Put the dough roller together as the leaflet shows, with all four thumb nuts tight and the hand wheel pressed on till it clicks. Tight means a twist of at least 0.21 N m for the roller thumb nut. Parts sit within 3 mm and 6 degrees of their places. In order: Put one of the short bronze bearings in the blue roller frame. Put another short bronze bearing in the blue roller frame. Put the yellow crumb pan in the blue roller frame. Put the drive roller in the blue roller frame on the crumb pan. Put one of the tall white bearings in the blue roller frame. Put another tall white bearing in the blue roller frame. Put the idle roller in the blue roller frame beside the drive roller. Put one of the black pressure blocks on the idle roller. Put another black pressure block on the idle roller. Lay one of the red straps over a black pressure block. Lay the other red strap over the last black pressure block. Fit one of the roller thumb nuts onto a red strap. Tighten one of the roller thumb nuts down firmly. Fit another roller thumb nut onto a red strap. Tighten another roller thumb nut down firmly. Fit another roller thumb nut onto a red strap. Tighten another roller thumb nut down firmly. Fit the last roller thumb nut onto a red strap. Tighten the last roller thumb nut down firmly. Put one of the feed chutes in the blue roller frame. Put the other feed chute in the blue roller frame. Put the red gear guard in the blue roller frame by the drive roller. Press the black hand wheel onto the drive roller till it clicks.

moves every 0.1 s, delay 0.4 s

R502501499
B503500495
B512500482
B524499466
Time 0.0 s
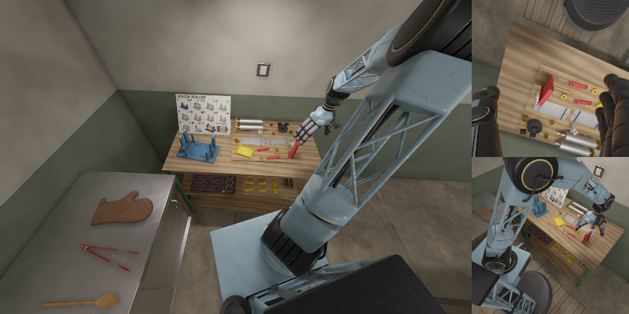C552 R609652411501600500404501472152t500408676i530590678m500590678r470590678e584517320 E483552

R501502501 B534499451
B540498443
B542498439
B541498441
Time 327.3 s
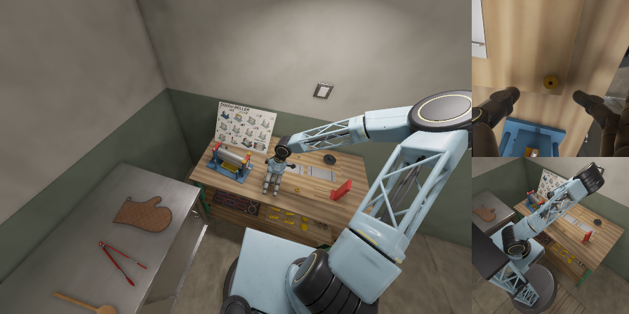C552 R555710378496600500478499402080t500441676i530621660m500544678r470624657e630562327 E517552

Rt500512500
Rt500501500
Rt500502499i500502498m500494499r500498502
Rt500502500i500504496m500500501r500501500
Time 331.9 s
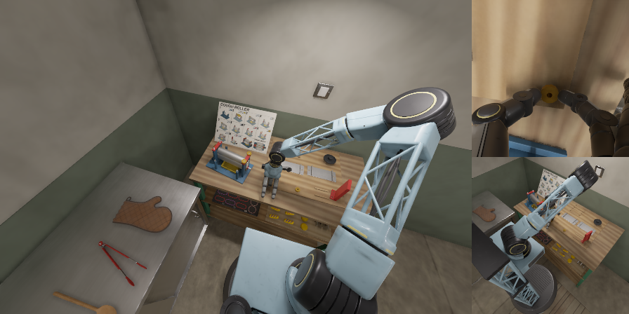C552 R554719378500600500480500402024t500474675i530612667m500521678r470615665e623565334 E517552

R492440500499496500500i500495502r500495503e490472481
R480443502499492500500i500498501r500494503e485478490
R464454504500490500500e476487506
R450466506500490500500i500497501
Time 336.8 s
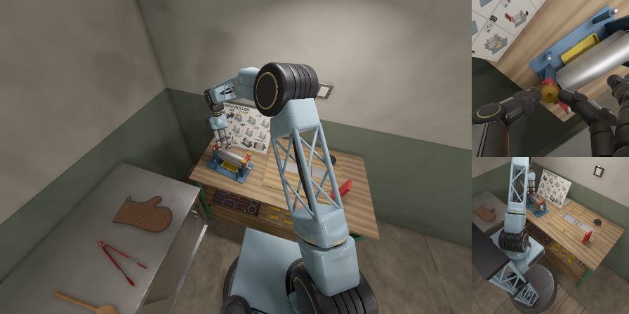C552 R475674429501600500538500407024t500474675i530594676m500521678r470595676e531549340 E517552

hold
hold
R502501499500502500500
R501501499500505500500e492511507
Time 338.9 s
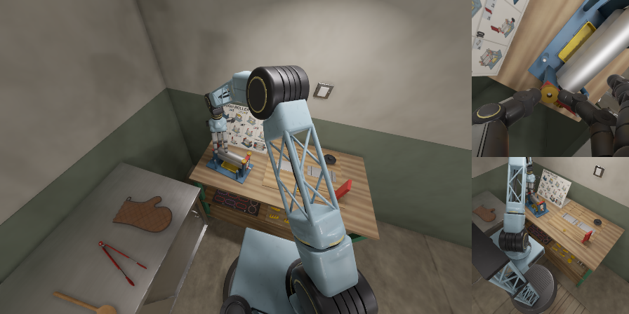C552 R475679429501600501515500401024t500474675i530594676m500521678r470595676e527550339 E517552

R501503500500512500500
R501503500500524500500t500509497m500488496
R501503500500536500500
R501503500500545500500
R501503500500549500500
R501503500500549500500e470512496
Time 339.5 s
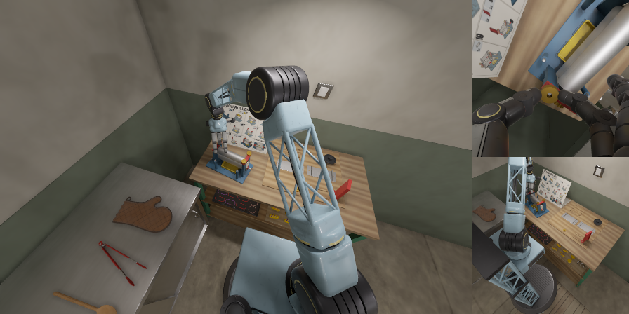C552 R475679429501600501508501400024t500474675i530594676m500521678r470595676e527550340 E517552

R501503500500549500500
R501503500500549500500
R502503500500549500500
R502502500500548500500e471514496
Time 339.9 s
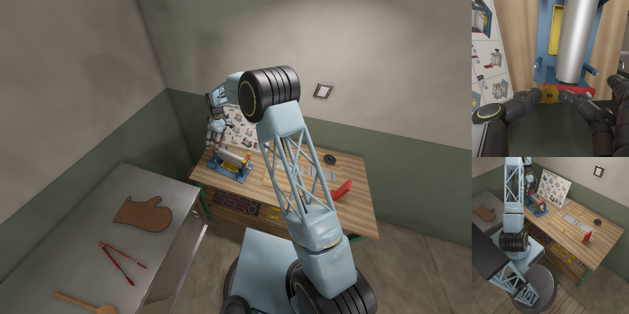C552 R475679429501600500449501414024t500475675i530594676m500522678r470595676e521550337 E517552

R501502500500547500500
R501502500500547500500
R502502500500547500500
R502503499500547500500
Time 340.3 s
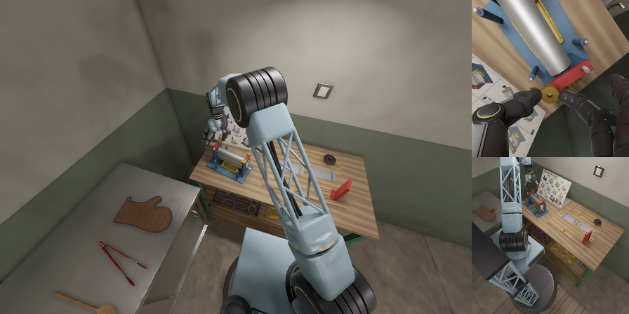C552 R475679429500600500405500470024t500475675i530594676m500522678r470595676e514551334 E517552

R501502499500547500500e471517494
R501502499500547500500
R501502499500547499500
R502502499500547500500
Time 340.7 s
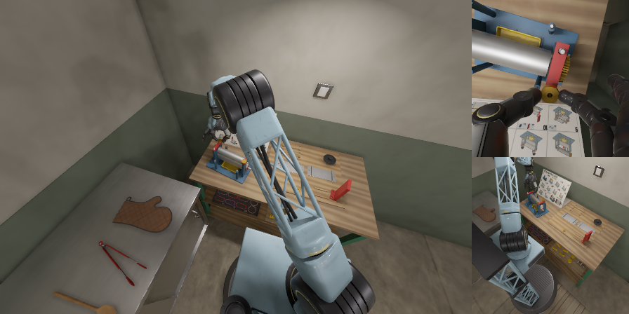C552 R475679430500600500405500530024t500475675i530594676m500522678r470595676e507552331 E517552

R501502499501547500500
R501502499500547500500e473520495
R501502499500547500500
R501502499500547500500
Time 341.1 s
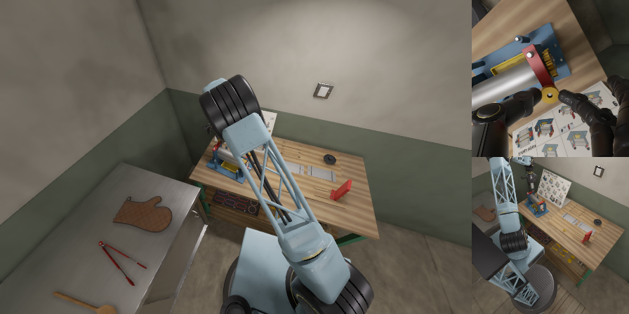C552 R476679430500600500454500589024t500475675i530594676m500522678r470595676e499554328 E517552

R501502499500547500500
R501502499500546500500
R501502499500545500500e475523495
R501502499500545500500
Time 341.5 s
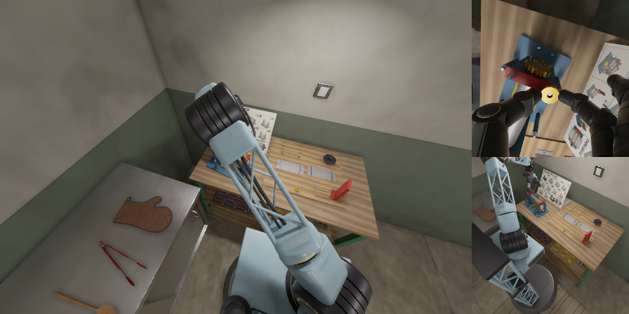C552 R476679429500600501521500598024t500475675i530594676m500522678r470595676e492557325 E517552

R500502499500545500500
R501502500501545500500
R501502499501545500500e479524497
R501502499500546500500e475530496
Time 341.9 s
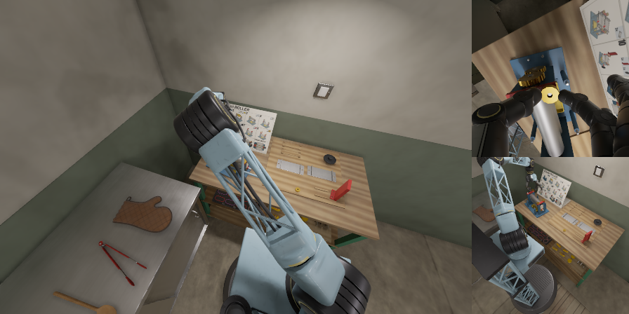C552 R476679429500600501578500562024t500475675i530594676m500522678r470595676e485561322 E517552

R500502500500545500500
R500502500500544500500e479530497
R501502500500544500500e473541495
R501502500500544500500e466555493
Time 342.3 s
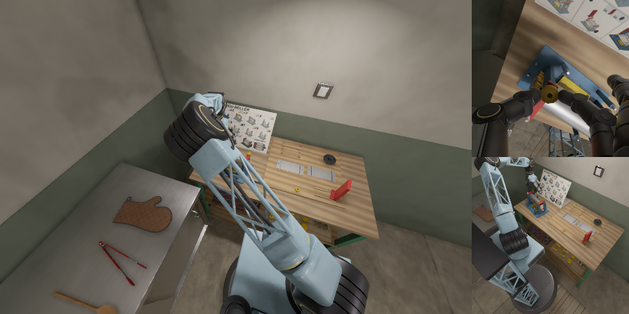C552 R476679429500600501600500500024t500475675i530594676m500522678r470595676e479565319 E517552

R501502500500544500500e466563493
R501502500500543500500e474559496
R501502500500540500500e485542499
R501502500500532500500
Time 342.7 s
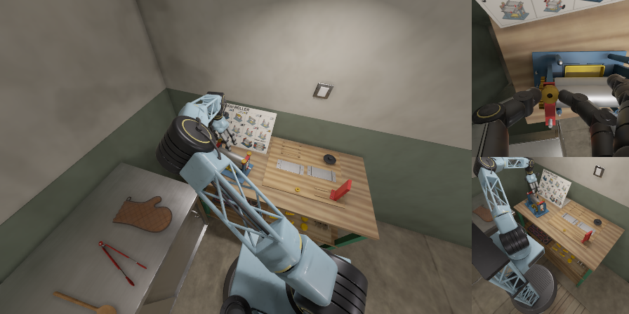C552 R475679429501600501579500439024t500475675i530594676m500522678r470595676e470575316 E517552

R501501500500517500500
hold
hold
Rt500507498m500489497
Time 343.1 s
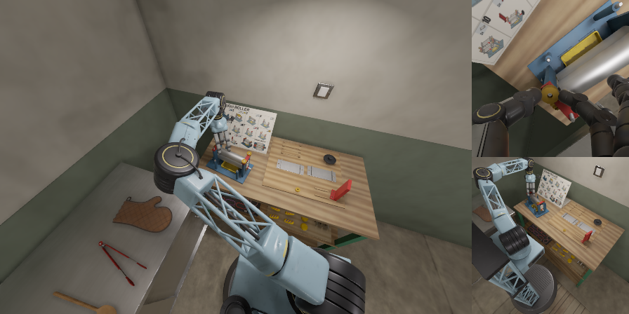C552 R475679429501600501534500406024t500475675i530594676m500522678r470595676e460594314 E517552

Rt500503499m500495499
R501502499500497500500t500499500m500499500
R501502499500491500500m500501500
R502502499500485500500t500499500e499507502
R502501499500475500500t500499500m500501500
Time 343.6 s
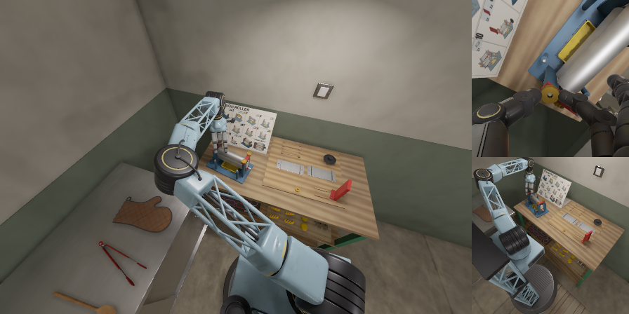C552 R475679429501600500513500401024t500475675i530594676m500522678r470595676e460595314 E517552

R502500499500465500500t500498500i500502499m500502500r500502499e501502502
R502499500500460501500t500497500m500503500
R502500500500459501500e503498503
R501500499500458500500i500503499r500503499
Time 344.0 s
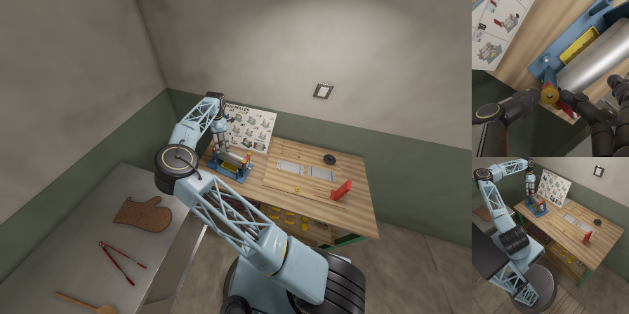C552 R475680429501600500530500405027t500473675i530594676m500523678r470595676e460594314 E517552

R501500499500458500500i500515492m500502500r500514493e502499502
R501499500500458500500i500520489r500517490
R503500500500458500500i500519488r500516490e502501503
R502500500500458500500i500513490r500515489
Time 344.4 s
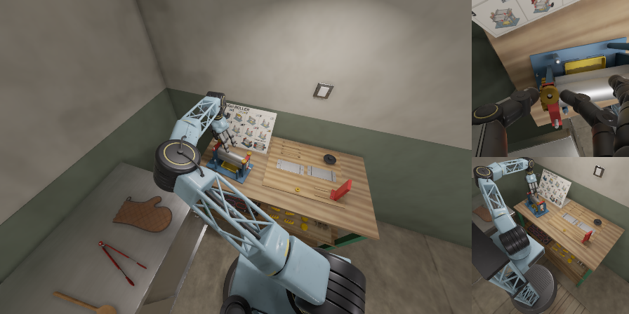C552 R475680429501600501578500438032t500470675i530596675m500526678r470597675e462590314 E517552

R502500500500458500500i500509493r500511492
R502500500500458500500i500506495r500507494e504498505
R502500500500458500500t500500501
R501501500500458500500i500501499e503501504
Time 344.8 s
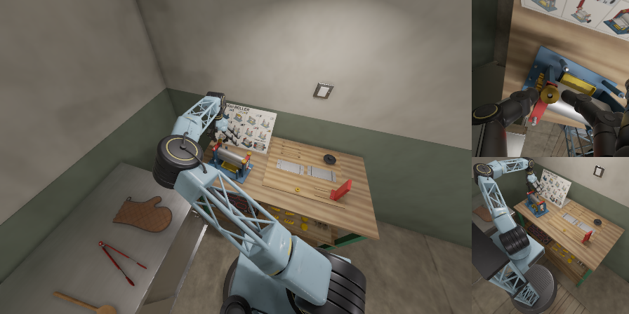C552 R475680429501600501600499497034t500470675i530616664m500527678r470615665e463586314 E517552

R501500500500458500500r500501499
R502500500500458500500e505499506
R501500500500458500500
R501500500500458500500e505499506
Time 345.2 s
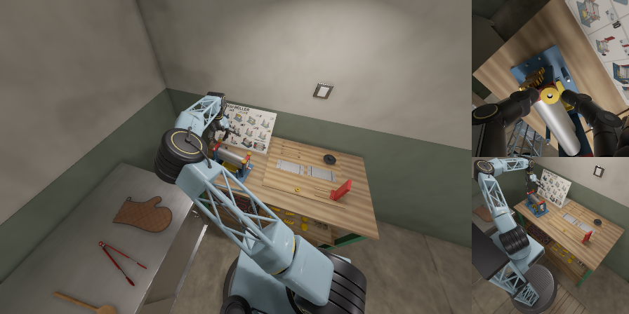C552 R476680429500600501582499557034t500470676i530624658m500528678r470624658e467581315 E517552

R501500500500457500500
R502501500500457500500e505501507
R501500500500457500500
R500500500500456500500e505501507
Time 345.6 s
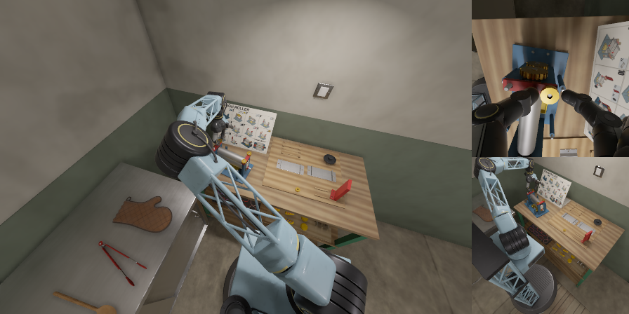C552 R475679429500600501532499595034t500470676i530624657m500528678r470624657e470576316 E517552

R501500500500456500500
R502500500499457500500e506502508
R501500499500457500500
R500500499500456500500
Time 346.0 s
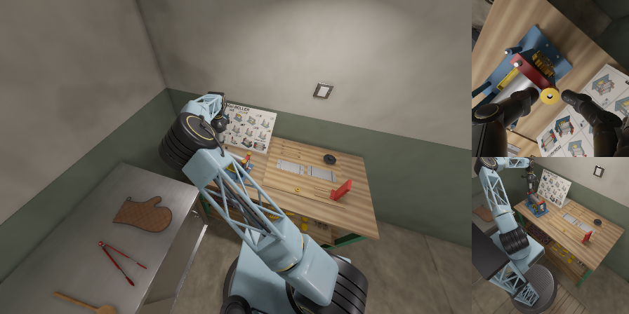C552 R475680429500600501468499595034t500470676i530624657m500528678r470624657e474571318 E517552

R501500499500455500500e506501508
R501500500500455500500
R501501499500455500500e506502508
R501500499500454500500
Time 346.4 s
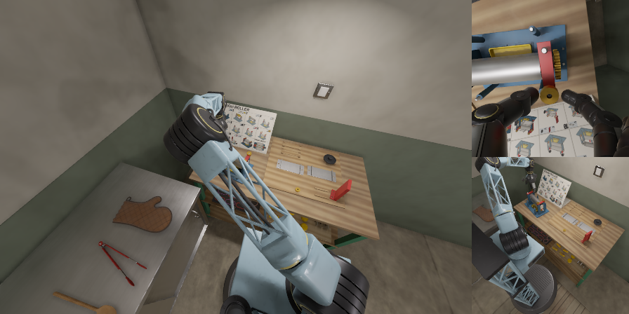C552 R475679429500600500417500555034t500470676i530624657m500528678r470624657e479567320 E517552

R502500499500454500500e507503509
R501500499500455500500
R501501499500455500500
R501499500500455500500e506503509
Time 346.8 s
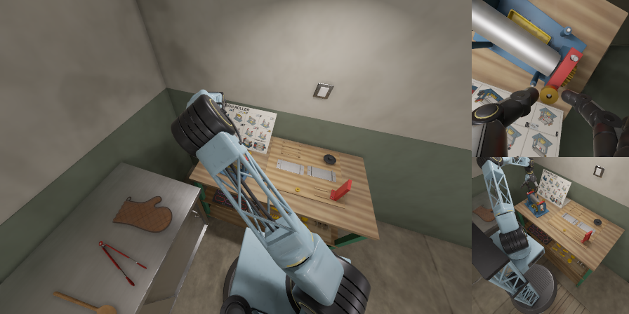C552 R475680429501600500401501490034t500470676i530624657m500528678r470624657e485562322 E517552

R502500499499455500500
R501501498500458500500
R502500499500462500500e504505508
R502499499500474500500
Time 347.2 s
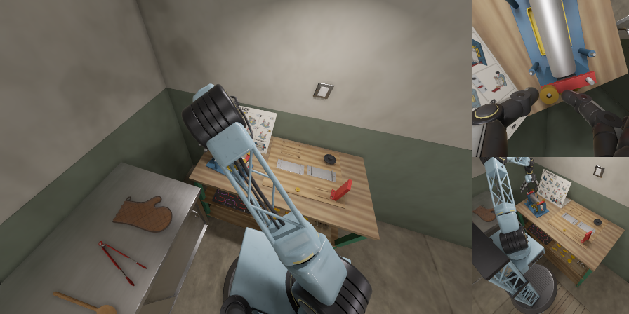C552 R475679429501600500430501429034t500470676i530624657m500528678r470624657e491558325 E517552

R500501500500489500500
hold
hold
R502500499
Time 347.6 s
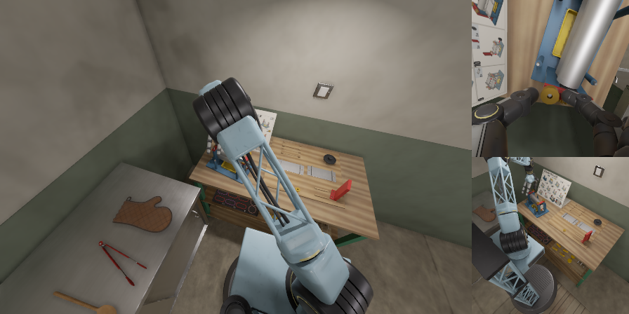C552 R475679429501600500482501402034t500470676i530624657m500528678r470624657e497555327 E517552

hold
hold
R502500499
hold
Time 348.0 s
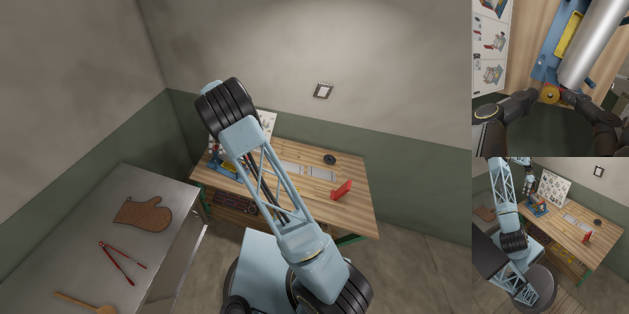C552 R475680429501600500487501401034t500470676i530624657m500528678r470624657e498555327 E517552

R502500499
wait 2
Rt500503500m500498500
R501500499500501501500t500506500m500495500
R501500499500502501500m500495500
R501501499500503501500t500501500m500495500
R501501499500503501500t500500499m500495500
R501501499500505500500m500498500
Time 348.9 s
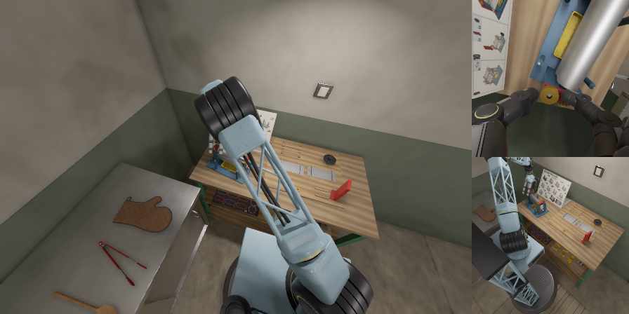C552 R475679429501600500487501401034t500470676i530624657m500527678r470624657e498554327 E517552

R501500500500509500500t500506498i500499501m500496498r500499501
R501500500500517500500t500510497i500493506m500491496r500494505
R501500500500525500500t500512497m500488495r500493506e482517500
R501500500500534500500i500492506m500488496r500492506
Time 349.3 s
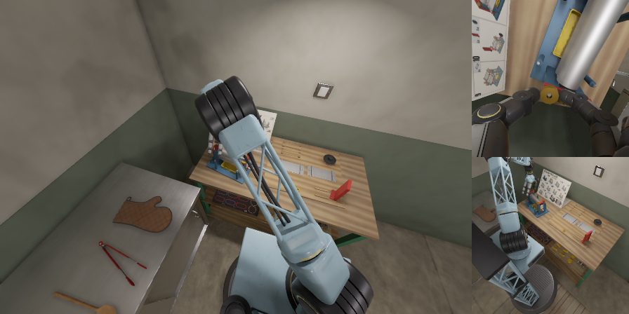C552 R475680429500600500483500401027t500472677i530624657m500522678r470624657e498554327 E517552

R501500499500542500500i500492506r500492506e478520498
R502500499500545501500i500492506r500492506
R501500500500545501500i500492505r500492505e477521497
R502500500499545500500i500492505r500492505
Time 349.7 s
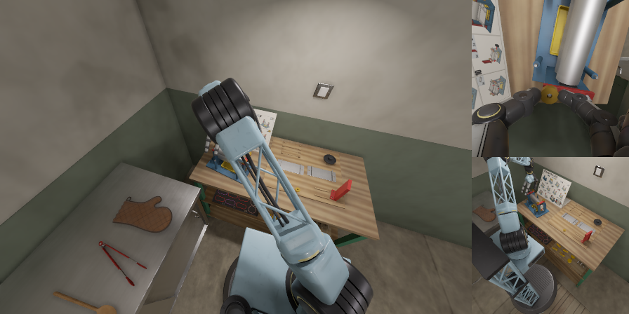C552 R475680429500600500464500407024t500474676i530621660m500521678r470621660e496555326 E517552

R501500499499545500500t500509497i500492505r500492505
R501500499500545500500i500492505r500492505e479521497
R502500499500546500500i500493504r500492504
R501500499500546500500e480521497
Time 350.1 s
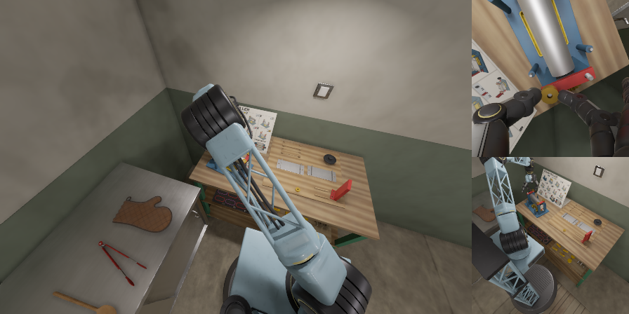C552 R475679429499600500412499452023t500475676i530610668m500521678r470610668e489558324 E517552

R502500499500545500500r500495502
R502500499500544500500e481523498
R502500499500544500500i500498501m500487495r500497501
R502500499500543500500
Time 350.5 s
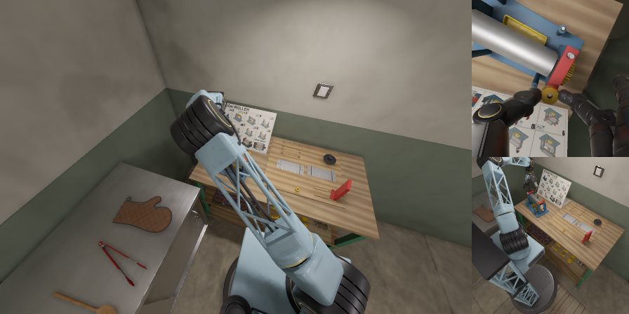C552 R475679429499600500402499518023t500475676i530601674m500521678r470600674e484563322 E517552

R502500499499543500500e485522499
R502500499499544501500
R502500499500544500500e484523498
R502500499500543500500
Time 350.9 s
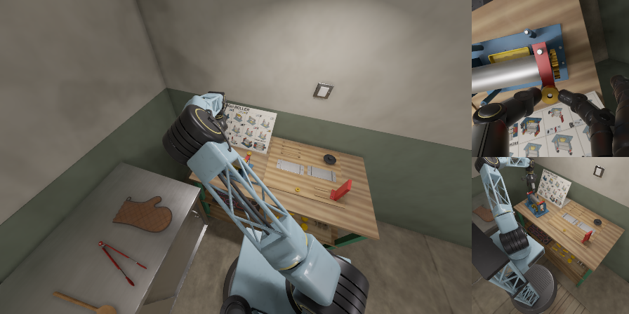C552 R475679429499600500435499576023t500475676i530598675m500521678r470595676e478567319 E517552

R501500498500543500500e486522498
R502500499500544500500
R502500499500544500500e487522499
R501500499500543500500
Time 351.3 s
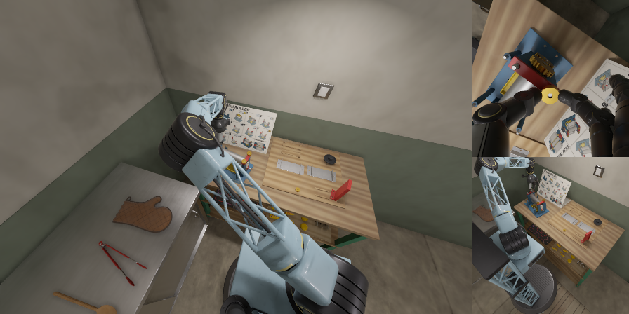C552 R476679429499600500494500600023t500475676i530597676m500521678r470594676e473572318 E517552

R501500499500542500500e489521499
R502500498500542501500
R501500499500542501500e490522500
R501500499500542500500
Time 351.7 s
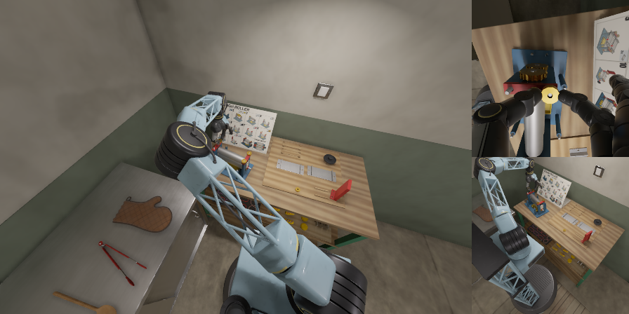C552 R476679429499600501556500583023t500475676i530597676m500521678r470594676e469577316 E517552

R501500498499542500500
R501500499500542501500e493519502
R502500499500542500500
R501500498500542500500e492521501
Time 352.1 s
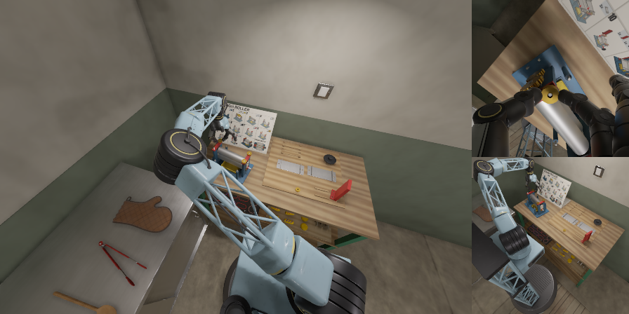C552 R476679429499600501594500533023t500475676i530597676m500521678r470594676e466582315 E517552

R501500499500541500500
R501499499500541500500e494520502
R501500499499542501500
R501500499500542501500e495518501
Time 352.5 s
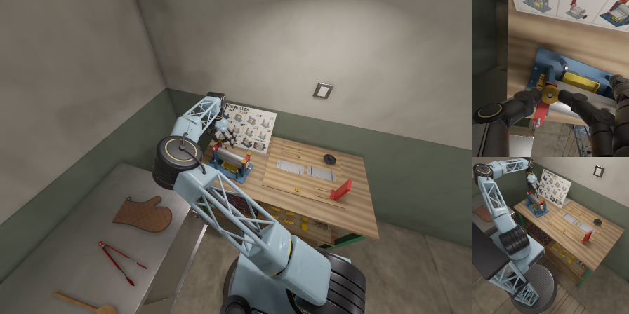C552 R475679428500600501596500471023t500475676i530597676m500521678r470594676e463587314 E517552

R501499499500541500500
R501500499500538500500
R501500499500531500500e497515503
R501499499500517500500
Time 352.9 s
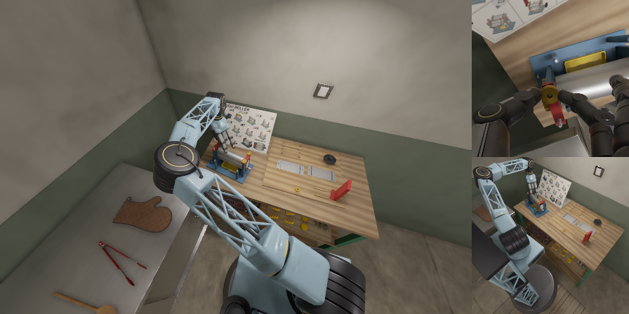C552 R475680428500600501560500420023t500475676i530597676m500521678r470594676e461591313 E517552

hold
hold
Rt500508498i500499500m500489496
R501500499500498500500t500504499m500495498
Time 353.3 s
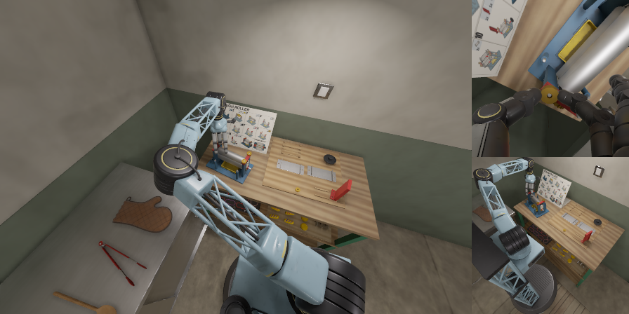C552 R475680428500600501509501400023t500474676i530597676m500520677r470594676e460595313 E517552

R501499499500497500500t500499500i500501500m500501500
R501499499500491501500i500501500
R502500499500484500500m500501500
R502500499500474500500t500500499m500501500e501503503
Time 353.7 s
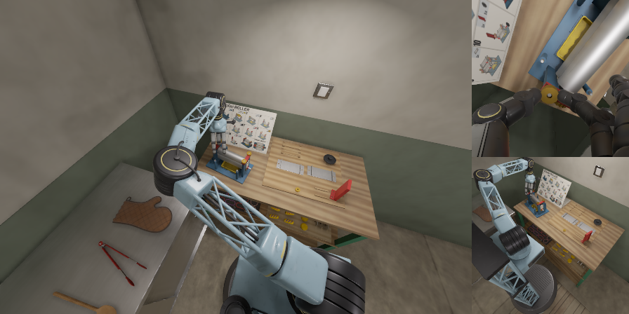C552 R475680428500600501504501400023t500474676i530597676m500520677r470594676e459595313 E517552

R501500499500465500500t500499500i500502499m500502500r500502499
R501500499500460500500t500497500m500504500e501501502
R502500499500459500500t500497500
R502501499500459500500t500499500i500506496r500508497e502500503
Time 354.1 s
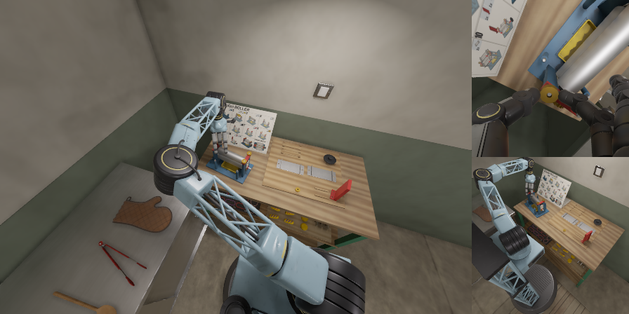C552 R475679428500600501517501401027t500472676i530597676m500522678r470594676e460594313 E517552

R502500500501459500500i500514491m500502500r500515492
R502500500501459500500i500516490r500517490e502499503
R502500499500459500500i500516489r500516489
R502501500500459500500i500512491r500513490e503500504
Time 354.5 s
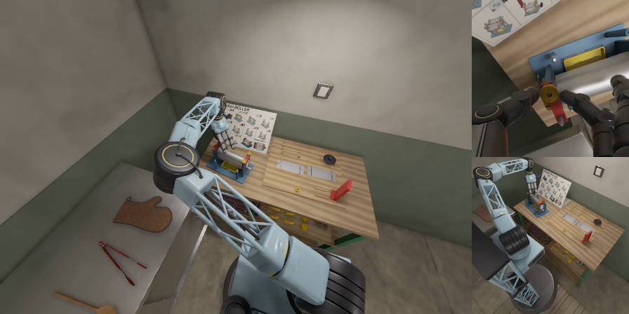C552 R475679428500600500567500426032t500470676i530599675m500526678r470596675e461591314 E517552

R502500500500459500500i500508493r500510492
R502499500500459500500i500505496r500507495e504499505
R502500500500459500500i500503497
R501500500500458501500e504500505
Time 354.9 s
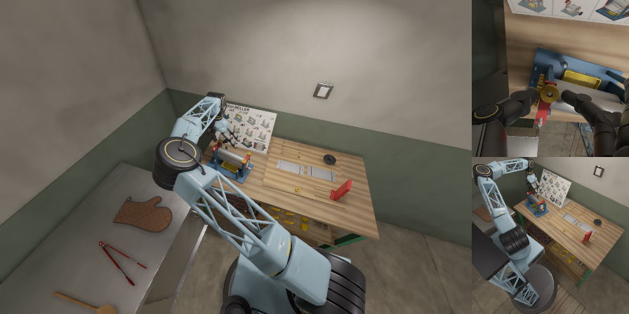C552 R475680428500600501598500479034t500470676i530615665m500527678r470614666e463586314 E517552

R501500500500457501500
R502500500501457500500
R502499501501458500500i500503497e504499505
R501500500500458500500i500503497
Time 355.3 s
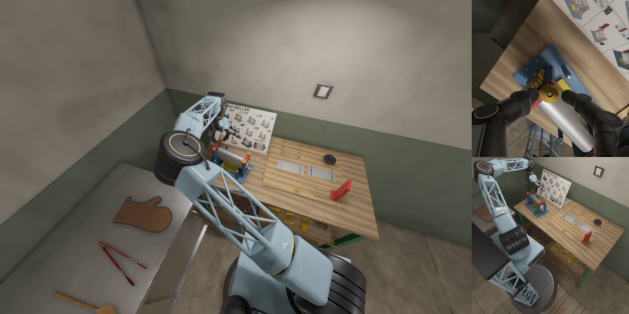C552 R476679429500600501595500532034t500470676i530624658m500527678r470624657e466582315 E517552

R500501500500458500500i500503497
R501500500501458500500i500503497e504500505
R502499500501457500500i500503497
R501500499500456500500i500506494
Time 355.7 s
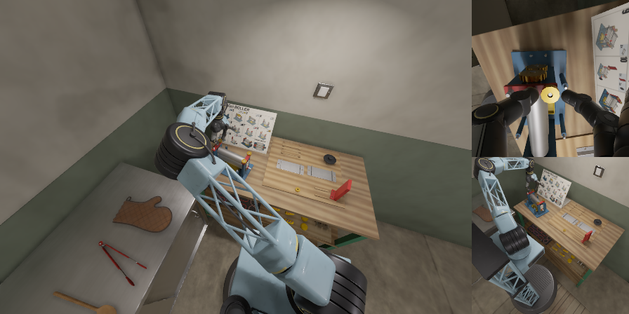C552 R476679429499600501556500583034t500470676i530620661m500527678r470625657e469577316 E517552

R501500500500456500500e506500507
R501500500500456500500
R500500499500456500500e505502507
R501500500501456500500
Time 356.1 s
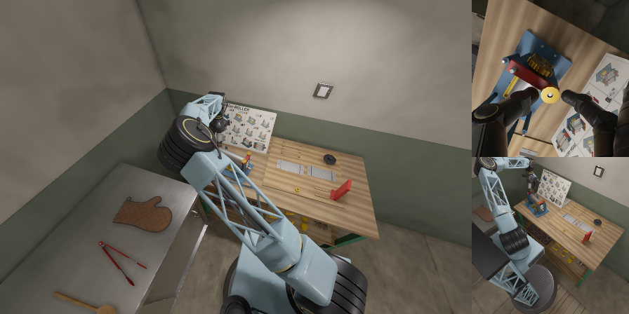C552 R476679429499600501496499600034t500470676i530618663m500527678r470624657e473572318 E517552

R502500500501456500500e506501507
R501500499500456500500
R500501499500456500500e505502508
R501500500500456500500
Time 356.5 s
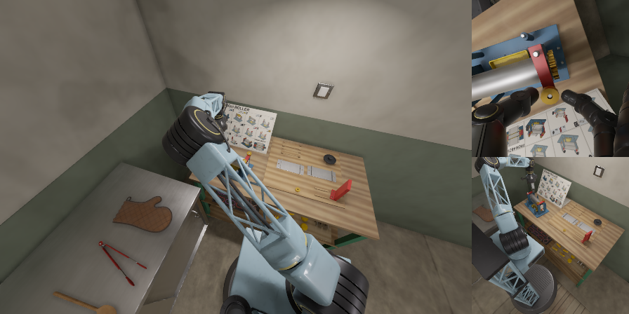C552 R475679429499600500429499570034t500470676i530619662m500527678r470624657e478567320 E517552

R501501499500456500500
R502500499501455500500e506502507
R502500498501455500500
R501500498500455500500e506503508
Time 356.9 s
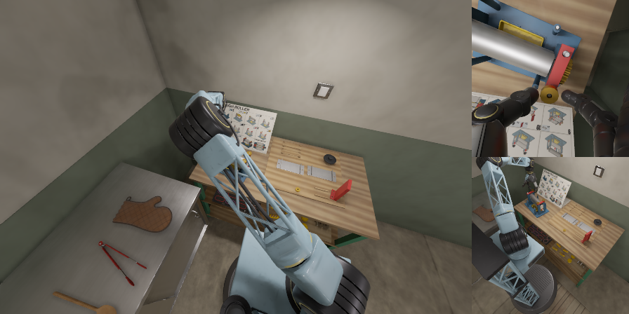C552 R475679429499600500401499511034t500470676i530619662m500527678r470624657e484563322 E517552

R501500500500454500500
R502501500500455500500e507504509
R501500499500459500500
R501499498500466500500
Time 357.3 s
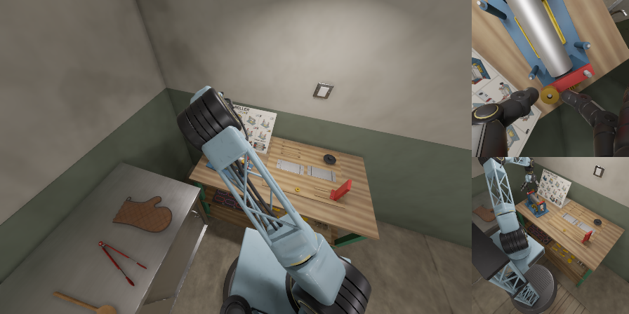C552 R475679429500600500416500446034t500470676i530619662m500527678r470624657e489558324 E517552

R501500499500480501500
R502501500500493501500
hold
hold
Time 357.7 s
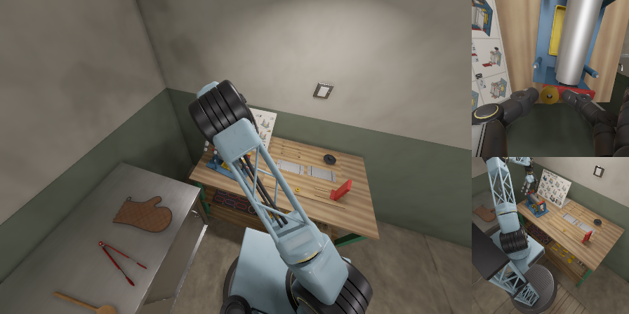C552 R475679429501600500467500406034t500470676i530619662m500527678r470624657e496555326 E517552

Rt500502500m500499500
R501500499500502500500t500506500m500496500
R501500499500503499500
Rt500506500m500496500
